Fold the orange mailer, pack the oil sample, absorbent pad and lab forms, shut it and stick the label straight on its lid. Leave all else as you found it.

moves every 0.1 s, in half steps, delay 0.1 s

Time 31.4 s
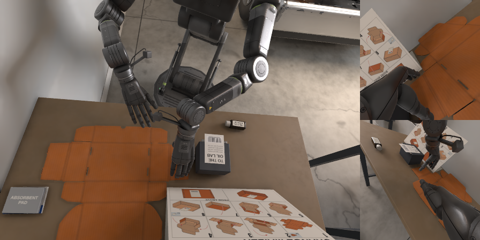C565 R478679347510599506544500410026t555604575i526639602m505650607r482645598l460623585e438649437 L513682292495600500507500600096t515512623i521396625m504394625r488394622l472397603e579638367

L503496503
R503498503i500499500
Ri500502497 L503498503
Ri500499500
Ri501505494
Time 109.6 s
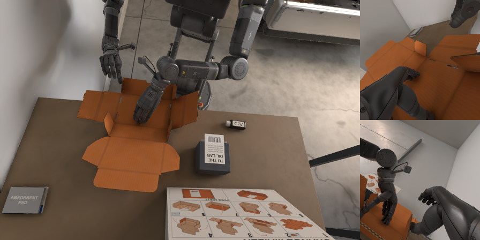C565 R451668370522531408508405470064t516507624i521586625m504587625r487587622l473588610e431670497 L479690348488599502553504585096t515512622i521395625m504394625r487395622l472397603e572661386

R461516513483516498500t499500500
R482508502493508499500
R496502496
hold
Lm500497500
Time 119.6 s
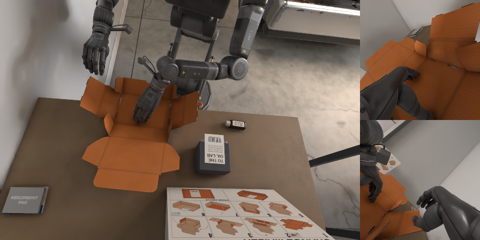C565 R439656368492571430510431428029t515525624i521568625m504569625r488570622l473572609e422665490 L479690348488599503553504585096t515512622i521395625m504394625r487395622l472397603e572661386

R509478473539500490500m500501501
R510480471541496491500t499486503
R510480468541492494500
R512482467535484500500 Lm500499502
R514486467527476506500
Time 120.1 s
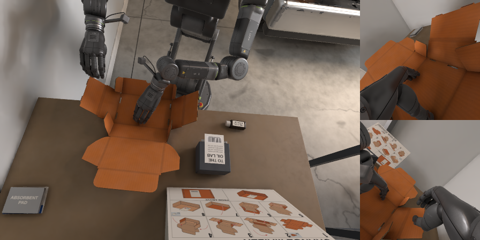C565 R441652363499591458508458409029t515525624i521569625m504569626r488570622l473572609e413654469 L479690348488599503553504585096t515512622i521395625m504395625r487395622l472397603e572661386

R513492468517468511500
R512496470510464515500
R510500471505464515500 Lm501498501
R512500473503464517500
R512502473503462514500
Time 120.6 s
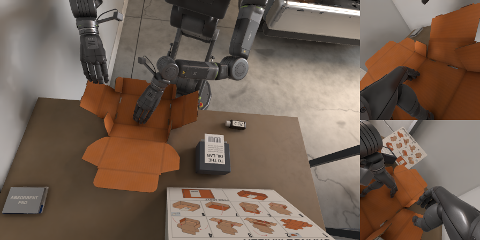C565 R445650356498596472538475411030t515524624i521569625m504569626r488570622l473572609e412646453 L479690348488599502553505585096t515512622i521395625m504395626r487395622l472397603e572661387

R510502474503462514500
R510502474502462515500
R510502474503464517500
R509502473502464515500 Lm500498500
R509504473499462516500
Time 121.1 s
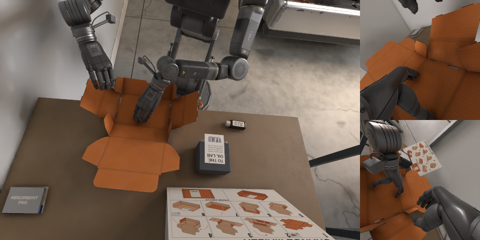C565 R447650351494596473565483426030t515524624i521569625m504569626r488570622l473572609e414643446 L479690348488599502553505585096t515512622i521395625m504395626r487395622l472397603e572661387

R505506474496462516500
R502508474495464517500
R500510473494464516500
R499510472491464516500
R498512473489464515500
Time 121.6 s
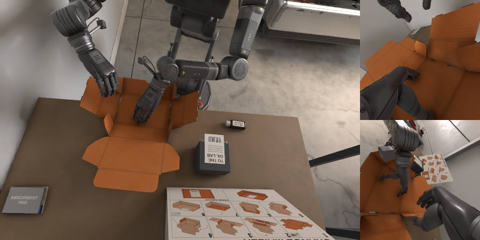C565 R449652345490594467588493453030t515524624i521569625m504569626r488570622l473572609e417639436 L479690348488599502553504585096t515512622i521395625m504395625r487395622l472397603e572661386

R498512473489464515500
R498512473491464516500
R498514473491464516500
R495524468489464515500
R492540462489466515500 Lm500498501
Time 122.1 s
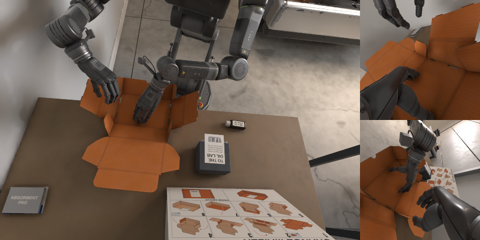C565 R448654338490589455598502483030t515524624i521569625m504569626r488570622l473572609e421637430 L479690348488599502553504585096t515512622i521395625m504395625r487395622l472397603e572661386

R486562457493476510500
R484580455497488506500
R486578459499496501500
R490562466 Lt503495501
R493550472
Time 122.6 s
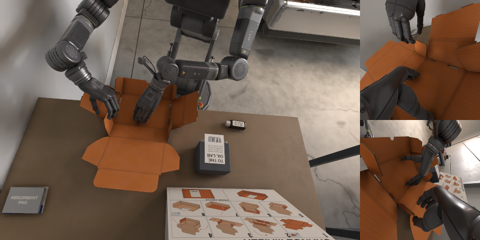C565 R445670328492586450600507497030t515524624i521569625m504569626r488570622l473572609e428638424 L479690348488599502553504585096t515512622i521395625m504395625r487395622l472397603e572661386

R496544475
R498528482
hold
hold
hold
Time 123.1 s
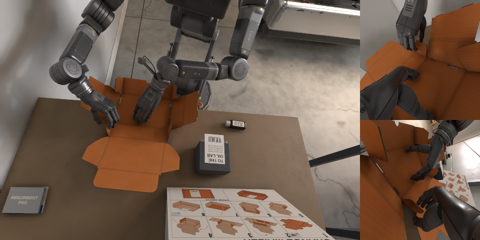C565 R445677324492586450600507497030t515524624i521569625m504569626r488570622l473572609e432638421 L479690348488599502553504585096t516512622i521395625m504395625r487395622l472397603e572661386

hold
hold
hold
R499500499
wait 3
Rt500501500i500499500m500498499r500498500l500499500
Rt500505500i500496500m500494499r500495500l500495500
Rr500495500
Rt500504500i500495500m500496500r500495500l500495500 Lm500498502
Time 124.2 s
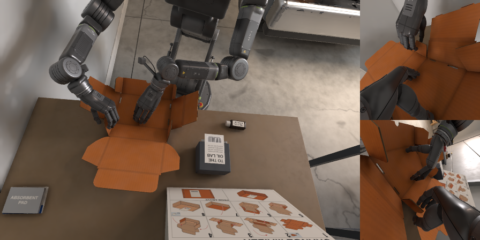C565 R445677325492586450600507497025t515527624i521567625m504566625r488567622l473569609e432638421 L479690348488599502553504585096t516512622i521395625m504395625r487395622l472397603e572661386

Rt500504500i500495500m500496500r500495500l500495500
Ri500495500m500496500r500495500l500495500
Rt500503500i500495500m500496500r500494500l500495500
Rt500504500i500495500m500496500r500494500l500495500 Lm500498500
Ri500495500m500496500r500494500l500495500
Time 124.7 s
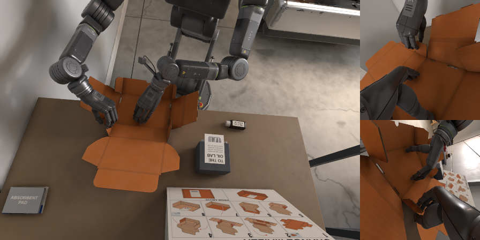C565 R445677325492586450600507497012t515532624i521559625m504559625r487558622l473561609e432638421 L479690348488599502553505585096t515512622i521395625m504395626r487395622l472397603e573661387

Rt500504500i500495500m500496500r500494500l500495500 Lm500497500
Rt500504500i500495500m500496500r500494500l500495500
Rt500504500i500495500m500496500l500495500
Rt500504500m500496500
Rt500506498i500496498m500499499r500497500l500496500
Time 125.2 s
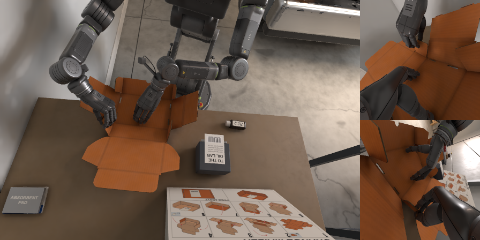C565 R445677325492586450600507497002t515536625i521554626m504553625r487551622l473553609e432638421 L479690348488599502553505585096t516512622i521395625m504395625r487395622l472397603e572661386

Rt501517493i499490495m500498498
Rt503526488i499485493m501496497
Rt503525488i499484493m501495497
Ri498483492m501494497
Rt502523489i497482492
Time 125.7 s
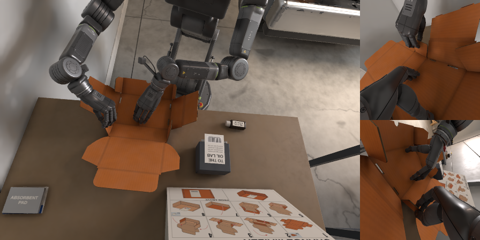C565 R445677324492586450600507497000t517540623i522554626m505553624r487548622l473551609e432638421 L479690348488599502553505585096t516512622i521395625m504395625r487395622l472397603e572661387

Lm500498500
Rt502523490
R497502497
hold
hold
R508498512496500502500
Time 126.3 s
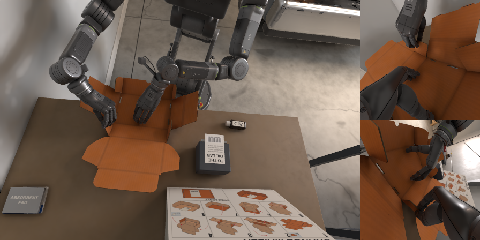C565 R445677325492586450600507497000t515540623i517553625m505553624r487548622l473551609e432638421 L479690348488599503553504585096t516512622i521395625m504394625r487395622l472397603e572661386

R519494529492500503500
R521496542487500502500
R520502546489500500500 Lm499498501
R516510548489500500500
R512516549489500500500
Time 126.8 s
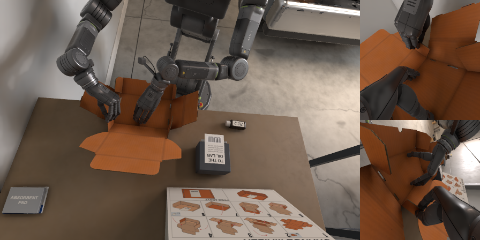C565 R448675331491582443600508496000t515540623i517553625m505552624r487548622l473551609e426645431 L479690348488599503553504585096t516512622i521395625m504394625r487395622l472397603e572661386

R507522545489500500500
R506526538492500500500
R505528532492500500500t502523489i503482492
R504530528494500500500 Lm500498502
R502524518497500500500r501497498
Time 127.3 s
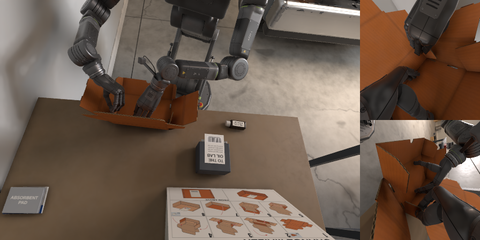C565 R450679342490575434599509495000t515540623i518553625m505552623r487549622l473551609e421654446 L479690348488599503553504585096t515512622i521395625m504394625r487395622l472397603e572661386

Ri500484493m499496499
hold
hold
Ri503482492r501495497 Lm500498500
hold
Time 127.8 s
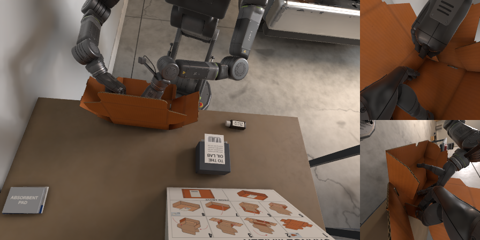C565 R450680343490574433599509495000t514540623i517553625m503552624r488550622l473551609e421654448 L479690348488599502553505585096t515512622i521395625m504394626r487395622l472397603e572661387

hold
R500512497i500484493m501497499r501496498
R500516497
R500520497
R498520496t504523490i503482492m500496498
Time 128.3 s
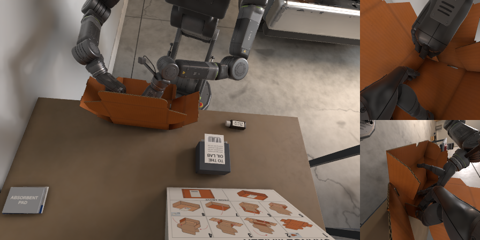C565 R451681344490574433599509495000t513540623i517553625m504552624r488550621l473551609e421655448 L479690348488599502553504585096t515511622i521395625m504394625r487395622l472397603e572661386

R498520496 Lm500499501
R497522494
Ri500484492r500497499 Lm500500501
Ri500485493
Ri498487494m500497499
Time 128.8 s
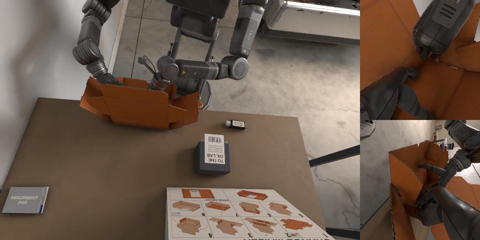C565 R450682344490573433599509494000t516539624i526551625m504551624r488549621l473551609e421655448 L479690348488599502553504585096t515511622i521395625m504394625r487395622l473397603e572661386

Rt502525488i494493497m500498499 Ll499499500
Ri497490495 Lm501500500
R498516493t503524489i498487494r501496498 Lm501501500
R498518493t504522490i498484493
R498520493
